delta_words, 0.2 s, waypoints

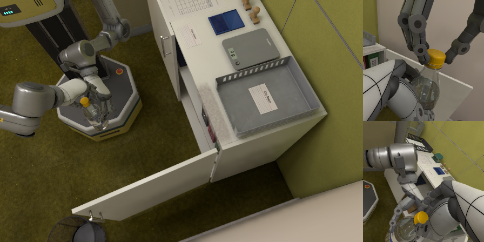R -370 846 419, -2 100 -1, 62 2 78, 23, tips 16 32 134, 26 70 135, 7 73 135, -11 66 131. L -373 954 412, -35 68 -65, -89 -2 45, 51, tips 13 -17 134, 25 -82 136, 6 -87 135, -11 -85 131. Camera 1867, -4 93 37, 100 4 0

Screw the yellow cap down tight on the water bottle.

R left 1 away 1 cw 10 close 15t501523493i497486495m500492498r500500500 L up 1 away 1 tipaway 0 close 15t495479496i499509499m500506499r500504500
